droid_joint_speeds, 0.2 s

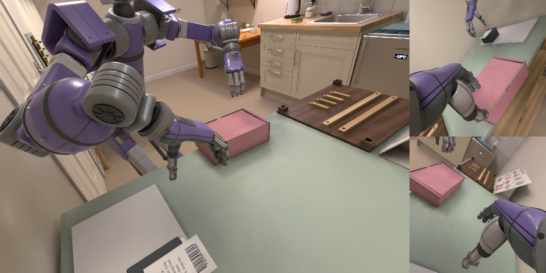R joints 61 62 -17 91 89 -83 -40, 500 -356 966, -2 -2 -100, 60 80 -3, 93, tips 15 -7 124, 21 101 125, 4 101 125, -13 101 122. L joints 81 56 -60 125 74 -58 0, 433 82 947, 4 -8 -100, -46 88 -9, 52, tips 15 -13 124, 22 -80 126, 4 -80 125, -12 -81 121. Torso joints 426. Base. Camera 696 -632 1261, -42 71 -56, 90 42 -14

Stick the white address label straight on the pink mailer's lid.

[0.63, -0.15, -0.27, -1.02, -0.17, -0.50, -0.77, 0.03, 0.000, 0.000, 0.000, 0.000, 0.000, 0.000, 0.000, 0.000, 0.000, 0.000, 0.000, 0.000, 0.00, 0.00, 0.00, 0.00, 0.00, 0.00, 0.00, 0.46, 0.000, 0.000, 0.000, 0.000, 0.000, 0.000, 0.000, 0.000, 0.000, 0.000, 0.000, 0.000, 0.000, 0.000, 0.000, 0.00]
